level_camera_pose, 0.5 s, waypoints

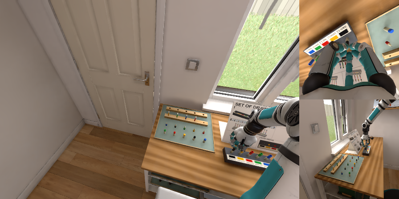R 515 717 373, 0 100 0, 14 0 99, 15, tips 0 -15 147, 14 -5 147, 9 12 146, -9 13 148, -14 -4 147. Base. Camera 845, 0 68 73, 100 0 0
R629679343500600500514500599015t500500500i500500500m500500500r500500500l500500500 B500500500

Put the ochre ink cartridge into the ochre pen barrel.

R591676376500600500514500599031t500492500i509497499m505507500r496506500l492497500
